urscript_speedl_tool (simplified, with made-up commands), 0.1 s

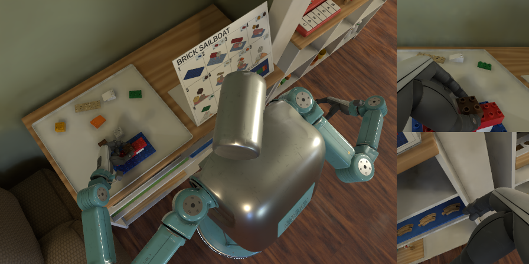R 555 1085 504, -75 55 -36, -15 40 91, 96, tips 15 -12 123, 21 106 124, 4 106 125. L -191 969 301, 60 64 48, 62 0 -78, 15, tips 15 -26 124, 15 -67 125, 6 -45 62. Base. Camera 1823, 5 93 36, 100 -6 0

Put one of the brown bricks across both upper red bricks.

right: speedl(in_tool([0.000, 0.000, 0.000, 0.00, 0.00, 0.00]), a=5)
right: rq_move(0)
right: set_thumb([0.000, 0.000, 0.000])
right: set_index([0.000, 0.000, 0.000])
right: set_middle([0.000, 0.000, 0.000])
left: speedl(in_tool([0.000, 0.000, 0.000, 0.00, 0.00, 0.00]), a=5)
left: rq_move(255)
left: set_thumb([0.000, 0.000, 0.000])
left: set_index([0.000, 0.000, 0.000])
left: set_middle([0.000, 0.000, 0.000])
set_base([0.000, 0.000, 0.00])
